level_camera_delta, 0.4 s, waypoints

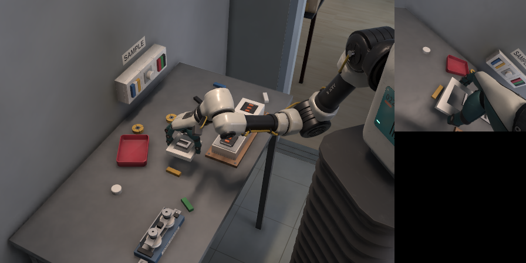R -41 952 958, 0 100 0, -90 0 43, 79, tips 15 0 125, 23 94 126, 7 94 126, -10 42 56, -22 41 51. Base. Camera 1042, 0 68 73, 100 0 0

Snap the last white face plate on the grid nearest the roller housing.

R500498500500500500486t501523500i499488501m500488500r500500500l501499501 B405497501
